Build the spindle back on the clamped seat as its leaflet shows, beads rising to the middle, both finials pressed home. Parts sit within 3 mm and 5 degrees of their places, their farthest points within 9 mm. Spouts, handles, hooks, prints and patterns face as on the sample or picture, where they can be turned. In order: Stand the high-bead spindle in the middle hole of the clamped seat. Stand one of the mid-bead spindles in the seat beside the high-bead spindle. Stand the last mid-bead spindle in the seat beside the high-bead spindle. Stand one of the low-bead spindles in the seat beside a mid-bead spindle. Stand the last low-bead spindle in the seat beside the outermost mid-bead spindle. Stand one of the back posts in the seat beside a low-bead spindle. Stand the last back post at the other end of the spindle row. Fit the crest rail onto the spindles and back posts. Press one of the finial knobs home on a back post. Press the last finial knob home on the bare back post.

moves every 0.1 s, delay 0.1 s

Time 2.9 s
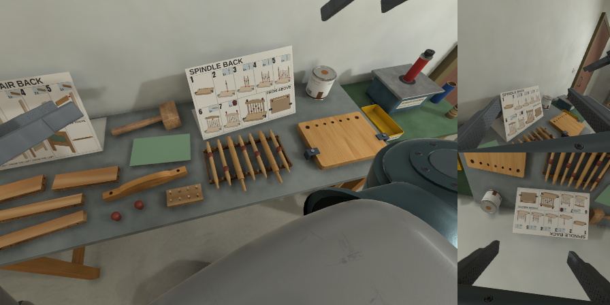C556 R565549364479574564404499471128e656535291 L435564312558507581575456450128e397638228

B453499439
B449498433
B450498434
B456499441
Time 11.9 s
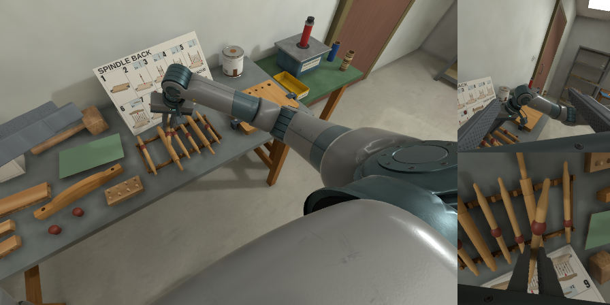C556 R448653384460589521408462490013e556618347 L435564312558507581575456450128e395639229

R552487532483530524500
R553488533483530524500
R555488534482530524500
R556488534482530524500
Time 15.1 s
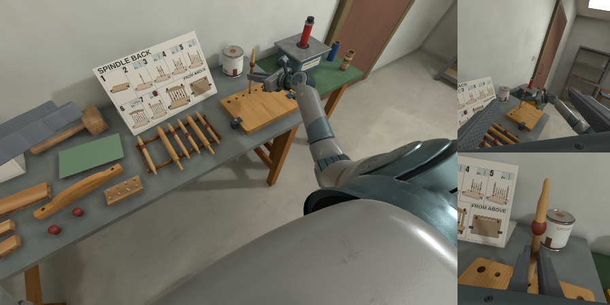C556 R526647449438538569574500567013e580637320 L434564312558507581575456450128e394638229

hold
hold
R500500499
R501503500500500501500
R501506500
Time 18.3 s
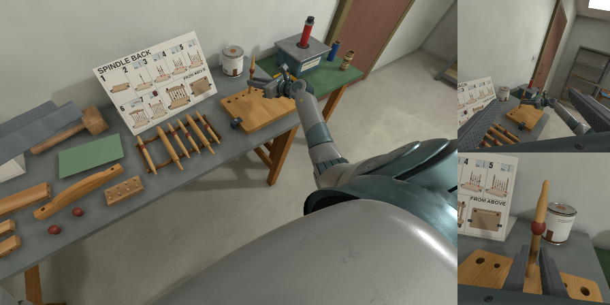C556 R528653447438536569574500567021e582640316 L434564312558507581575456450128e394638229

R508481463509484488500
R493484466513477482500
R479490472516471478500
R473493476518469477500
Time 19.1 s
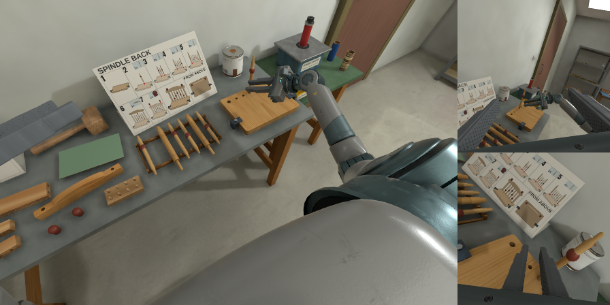C556 R520647429425548545522454586027e596630320 L434564312558507581575456450128e394638229

R470502474518469476500
R471503474518469476500
R471504473518469476500
R471505474518469476500
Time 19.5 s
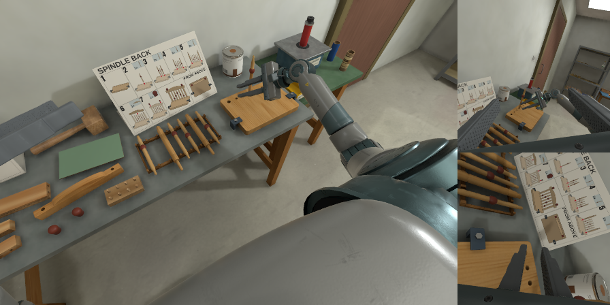C556 R510648421426561530478437575027e597624327 L434564312558507581575456450128e394638229

R472505473517469476500
R473507473517469476500
R474508473517469476500
R475509473518469477500
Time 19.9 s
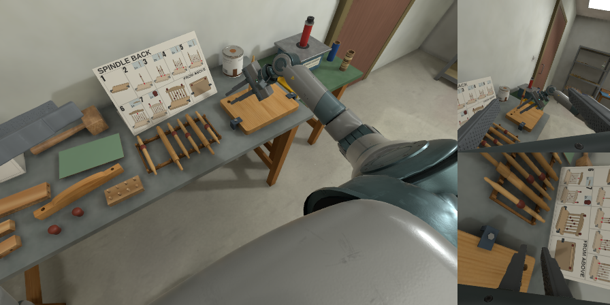C556 R501651413437575519439436547027e594618335 L434564312558507581575456450128e394638229

R476509473518470477500
R477510473518470476500
R478511473518470476500
R478512474518469476500
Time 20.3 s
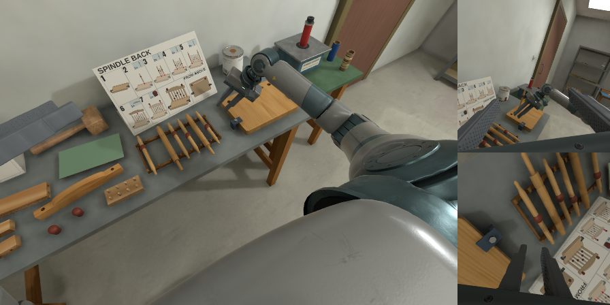C556 R494654405453587517413451509027e588615341 L434564312558507581575456450128e394638229

R479512474517469476500
R480512475517470477500
R482511477516473479500
R485510480514477482500
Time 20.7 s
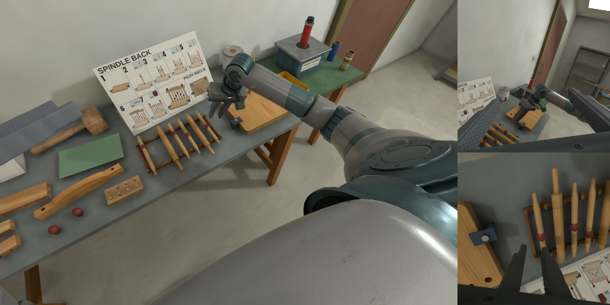C556 R486659396473593523408482466027e580614346 L435564312558507581575456450128e394638229

R489507485511482486500
R492505489508486489500
R495503493
R497501496502496497500
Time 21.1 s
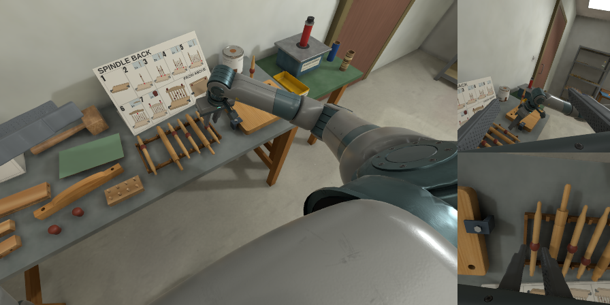C556 R483662392481594528414498449027e575614347 L435564312558507581575456450128e394638229

hold
hold
hold
R501505499
R501513499
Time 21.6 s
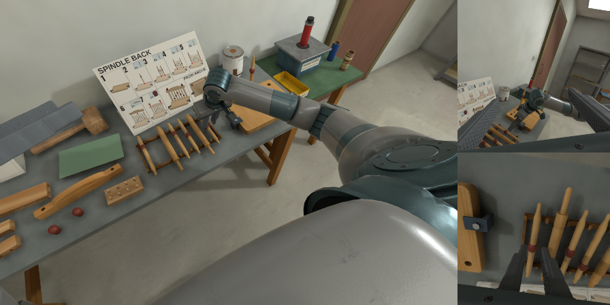C556 R483662391482594529415500448027e575614347 L435564312558507581575456450128e394638229

R502522499
R501527499
R501526499
R500523499
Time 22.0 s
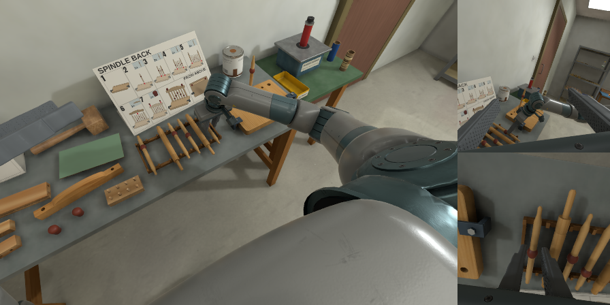C556 R483669391482594529415500448027e575616345 L435564312558507581575456450128e394638229

R500514499
R500507499500500500473
hold
hold
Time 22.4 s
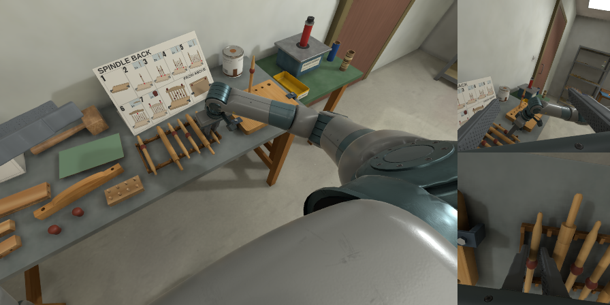C556 R483674391482594529415500448013e575618344 L435564312558507581575456450128e394638229

hold
R501498499
R501492499
R500482499
R500466500498503503500
R500454500495508507500
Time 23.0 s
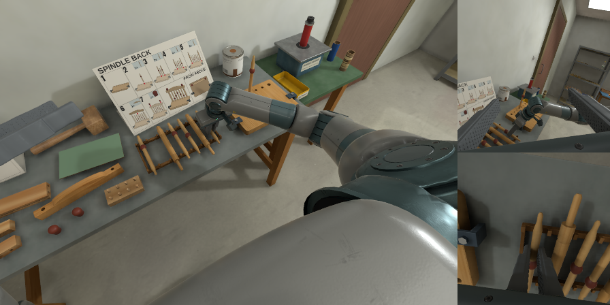C556 R483671391482594529415500448013e576616345 L435564312558507581575456450128e394638229

R500450500490516513500e505493504
R501455501486523518500
R501463501484527521500
R501469503483529523500
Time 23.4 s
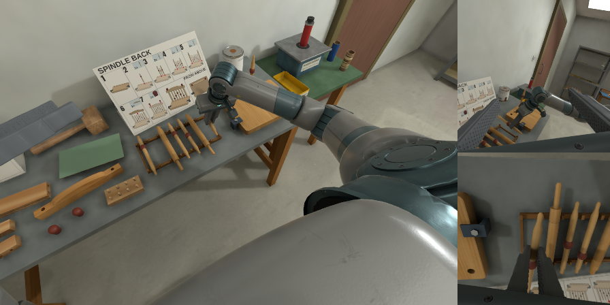C556 R483656392473594522408482465013e579615346 L435564312558507581575456450128e395638229

R500474503483529524500
R500477503482530524500
R500479504482530524500
R501479505482530524500
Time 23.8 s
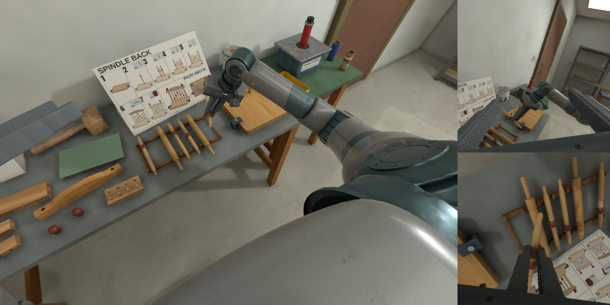C556 R483648393455588516411454503013e584618341 L435564312558507581575456450128e394638229

R503480507482529524500
R505481508483529524500
R507482510483530524500
R509482513483530524500
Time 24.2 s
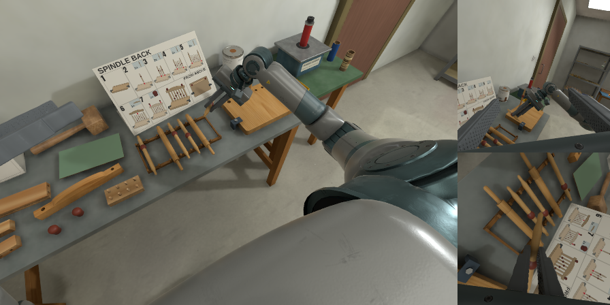C556 R484642396437576517434437541013e588624333 L434564312558507581575456450128e394638229

R512483515482530524500e500524471
R514483517482530524500
R518484520482530523500
R520485522483530523500
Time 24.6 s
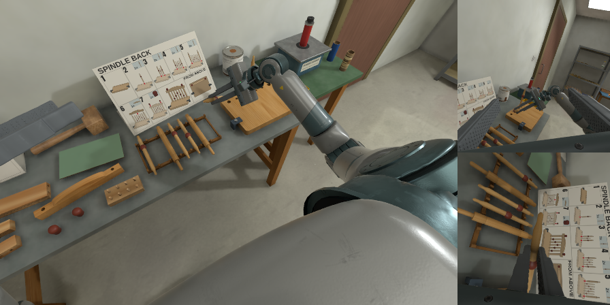C556 R488637401426562527472435571013e588632323 L434564312558507581575456450128e394639229

R524487525483529523500
R527488528483530524500
R531489531483530524500
R535490533483530524500
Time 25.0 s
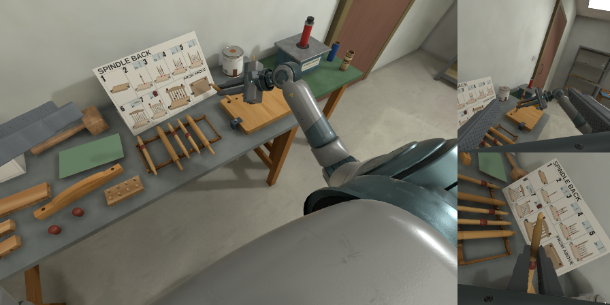C556 R496632410423548541514450585013e585639315 L434564312558507581575456450128e394639229

R541491536483530523500
R547492539483529523500
R553493542484527521500
R557494543486524519500
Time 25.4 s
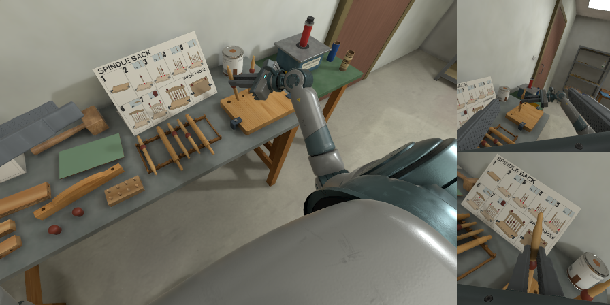C556 R509630422428538558552476582013e579644310 L434564312558507581575456450128e394639229

R559497542489519514500
R560500540492514510500
R557502540495509506500
R549504540497506504500
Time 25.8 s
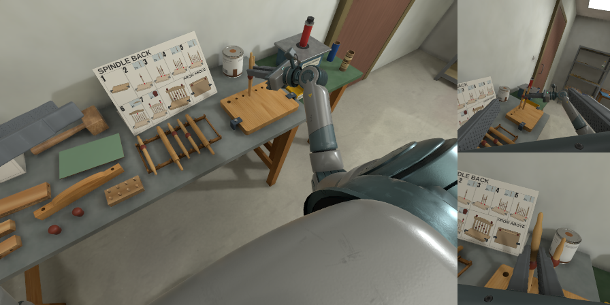C556 R528629436435534567571496571013e580641314 L434564312558507581575456450128e394639229

R530509540498504503500
R510512537499503502500
R494513531
R487511522
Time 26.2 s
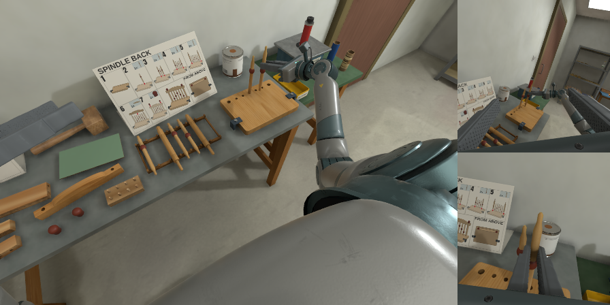C556 R537633450436534569574500568013e579636322 L434564312558507581575456450128e394639229

R489506513
hold
hold
hold
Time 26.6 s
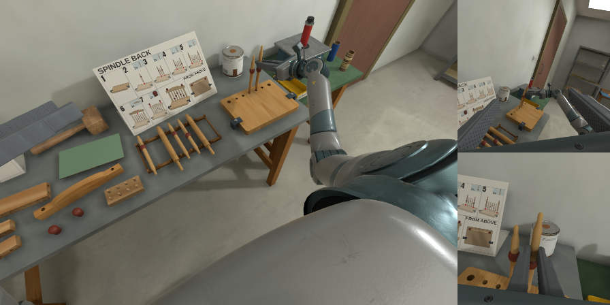C556 R535635454437534570574500567013e577635325 L434564312558507581575456450128e394639229

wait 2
R499501498
R499503498
R500507497
R500509497
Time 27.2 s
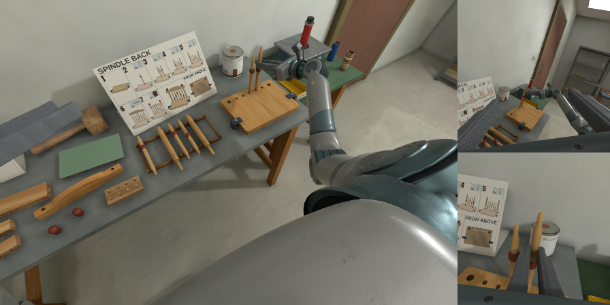C556 R535636454437534570574500567013e576636324 L434564312558507581575456450128e394639229

R500512498
R500514498
R500520498
R500524498
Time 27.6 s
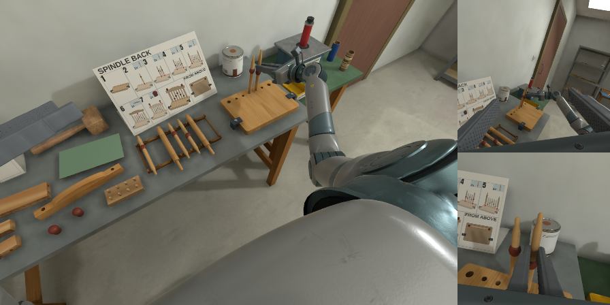C556 R535640454437533570574500567013e576637323 L434564312558507581575456450128e394639229

R500527497
R501526497
R501526497
R500525497
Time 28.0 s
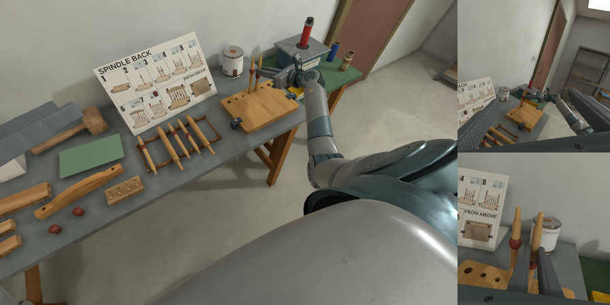C556 R535644455436529571574499567014e575638324 L434564313558507581575456450128e395639230

R499517498
R499510499
R498506499
R499502499
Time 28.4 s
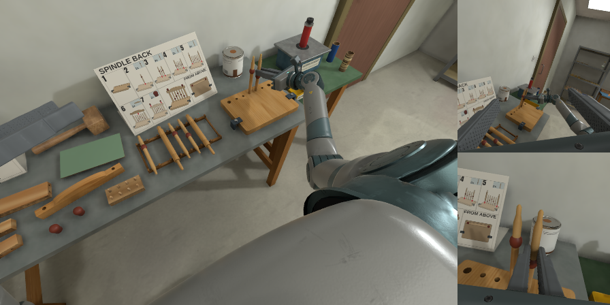C556 R535644455436530571574499567013e575638323 L434564313558507581575456450128e395639230

hold
R500501498
R500501498498500498500
hold
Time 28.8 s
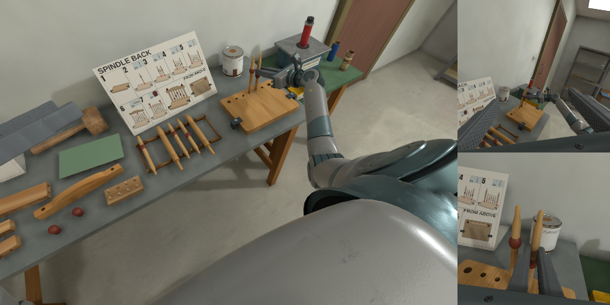C556 R535644454437532570574500567013e575637323 L434564312558507581575456450128e394639229

hold
hold
R500500498499500499500
R500499499500500500510
R500499499500500500508
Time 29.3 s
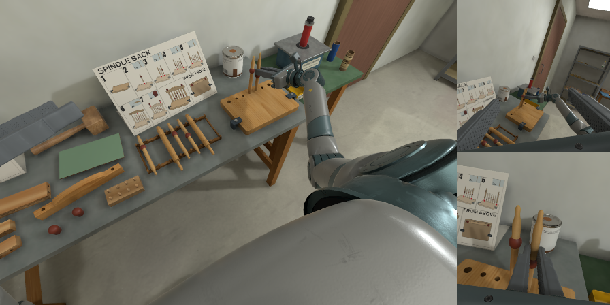C556 R535644454437533570574500567013e575637323 L434564312558507581575456450128e394639229

hold
R499497499
R500497497
R504494493
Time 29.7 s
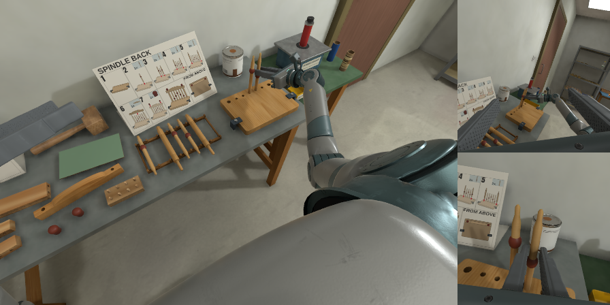C556 R535644454437533570574500567021e575637322 L434564312558507581575456450128e394639229

R510491486
R515485474502497497500
R515481463505492493500
R502481460510484487500
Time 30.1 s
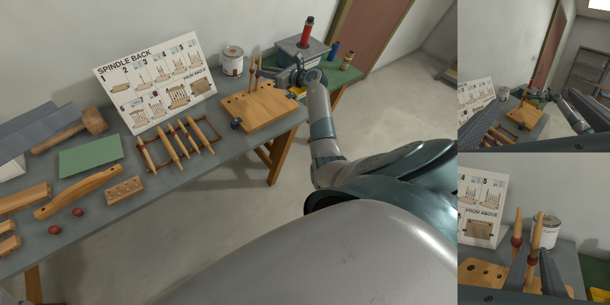C556 R539640447436533569573497569021e581639318 L434564312558507581575456450128e394639229

R485485462514477482500e525494495
R468490467517472478500e518490506
R461493471518470476500e513487513
R457496471518469475500
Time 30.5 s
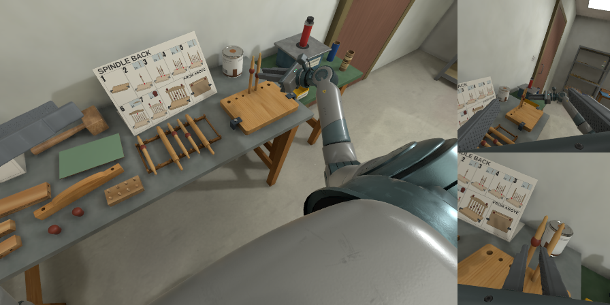C556 R533637437428537558552474581021e588636317 L434564312558507581575456450128e394639229

R457498470518469475506
R456501468518469476500
R456503467518469476500
R456504466519469476500
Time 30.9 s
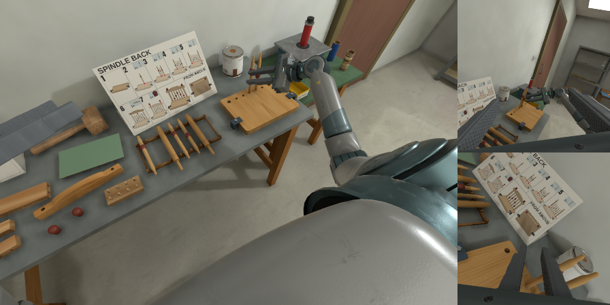C556 R519637428423548541511447584027e591631323 L434564312558507581575456450128e394638229

R456505465519470476500
R456506464518470476500e493486521
R456508464518470476500e488487522
R457509464518470475500
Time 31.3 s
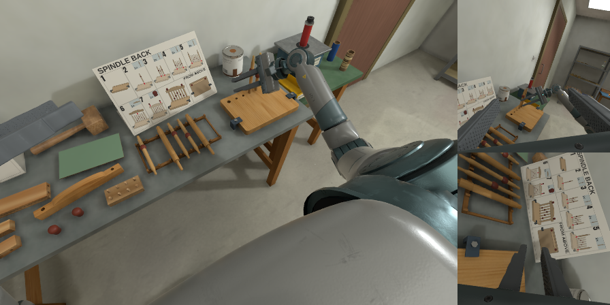C556 R504639417427562527468433567027e590626329 L434564312558507581575456450128e394638229

R458512464518469475500
R459514464518470475500
R461517464518470476500
R462519464518470476500
